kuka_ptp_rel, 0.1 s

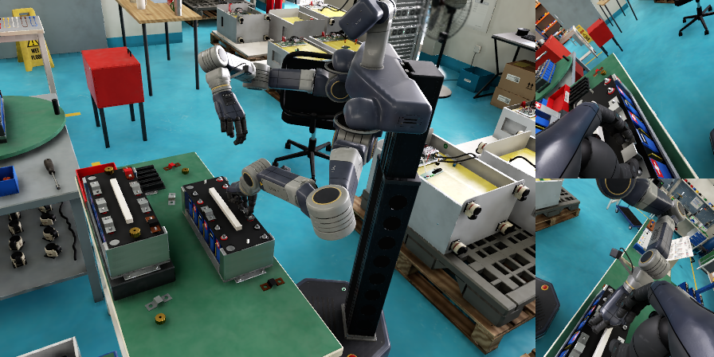R joints 6 90 -62 69 112 -96 -52, 416 71 345, -2 -2 -100, -54 84 0, 29, tips 16 25 124, 24 69 125, 6 69 125, -10 40 66, -22 39 60. L joints 71 86 -110 119 88 -39 -14, 369 150 135, -4 -3 -100, -51 86 0, 27, tips 15 -28 124, 24 -69 126, 6 -70 125, -10 -41 62, -21 -40 56. Torso joints 610. Base. Camera 290 1222 962, 1 -83 -55, -100 -5 6

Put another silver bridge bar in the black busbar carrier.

R: PTP_REL {A1 0.10, A2 -0.23, A3 -0.10, A4 0.25, A5 -0.12, A6 0.16, A7 -0.02}
R: GRIP(29.1)
L: PTP_REL {A1 0.39, A2 1.22, A3 0.72, A4 0.52, A5 2.12, A6 -0.15, A7 -1.23}
L: GRIP(35.7)
L: SET_little({little_x 0.5, little_y 0.8, little_z 1.1})
SET_torso({t1 1.9})
